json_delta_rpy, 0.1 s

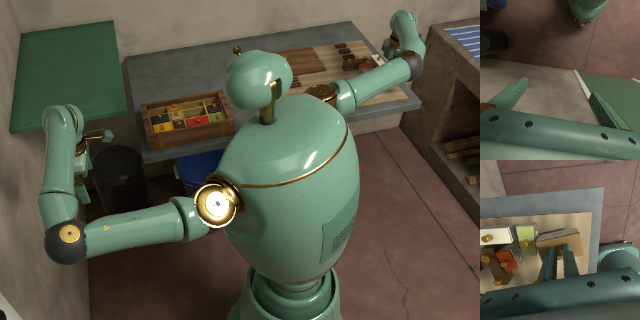R 117 -788 89, 0 -1 -100, -89 46 0, 12. L 454 348 229, 0 0 -100, -76 65 0, 110. Base. Camera -369 694 1124, 45 -53 -72, -77 -63 -2

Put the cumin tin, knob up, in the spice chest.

{"right": {"position": {"x": 7.2, "y": 9.1, "z": 15.8}, "rotation": {"roll": 0.2, "pitch": -0.2, "yaw": 0.2}, "grip": 0.00}}
